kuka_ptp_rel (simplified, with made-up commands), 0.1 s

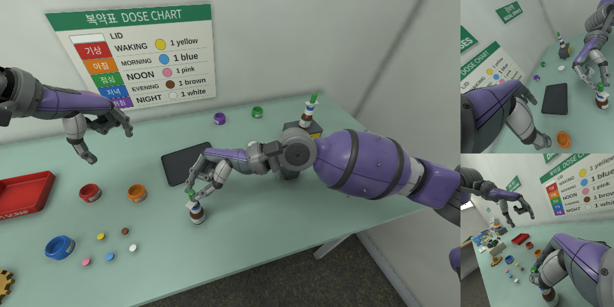R joints 62 56 -55 124 87 -33 39, 386 -7 975, -36 76 -54, 90 44 2, 4, tips 15 33 124, 16 57 125, 6 46 63, -10 43 56. L joints 137 58 -108 115 93 -49 12, 491 133 1053, 0 0 -100, -69 72 0, 47, tips 15 -4 125, 15 -89 125, 6 -44 74, -10 -40 66. Torso joints 439. Base. Head -16 47. Camera 159 -22 1322, 65 -19 -73, -28 -96 0

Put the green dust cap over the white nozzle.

R: PTP_REL {A1 -0.30, A2 -0.16, A3 -0.14, A4 -0.22, A5 -0.13, A6 0.21, A7 -0.33}
R: GRIP(0.0)
L: GRIP(46.7)
